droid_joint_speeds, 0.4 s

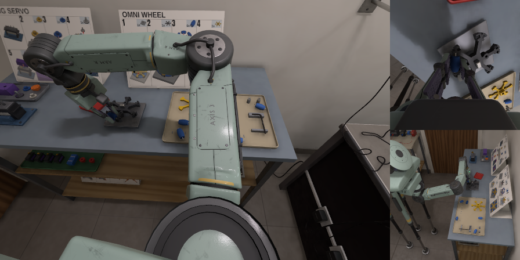R joints -4 108 -89 99 -83 95 -149, 567 400 57, 21 -7 -98, 92 -31 22, 20. Torso joints 606. Base. Camera 230 16 489, 60 13 -79, 21 -98 0

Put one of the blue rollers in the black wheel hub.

[-0.02, 0.00, -0.01, -0.01, 0.00, 0.02, 0.00, 0.71, 0.000, 0.000, 0.000, 0.000]
